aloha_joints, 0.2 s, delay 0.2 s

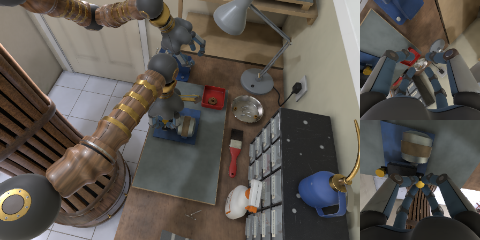R joints -17 75 -90 79 75 -87 -161, 476 342 158, 0 0 -100, -21 -98 0, 18, tips 0 -19 178, 19 0 178, 0 19 178, -19 0 178. L joints -59 -44 89 142 28 -103 -67, 415 618 240, 36 41 -84, -47 86 22, 46, tips 0 33 178, 32 0 179, 0 -32 179, -32 0 178. Torso joints 492. Camera 722 25 876, -24 43 -87, 83 55 4
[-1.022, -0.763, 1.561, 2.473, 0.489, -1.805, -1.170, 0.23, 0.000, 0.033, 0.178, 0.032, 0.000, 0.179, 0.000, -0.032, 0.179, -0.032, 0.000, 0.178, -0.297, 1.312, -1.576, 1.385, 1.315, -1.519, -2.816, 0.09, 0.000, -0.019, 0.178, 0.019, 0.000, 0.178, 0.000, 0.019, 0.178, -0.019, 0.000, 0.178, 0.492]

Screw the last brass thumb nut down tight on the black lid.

[-1.019, -0.763, 1.559, 2.472, 0.490, -1.803, -1.173, 0.51, 0.000, 0.062, 0.178, 0.062, 0.000, 0.179, 0.000, -0.062, 0.179, -0.062, 0.000, 0.178, -0.296, 1.294, -1.589, 1.379, 1.297, -1.497, -2.852, 0.02, 0.000, 0.000, 0.166, -0.008, 0.000, 0.160, 0.000, -0.008, 0.160, 0.009, 0.000, 0.160, 0.492]
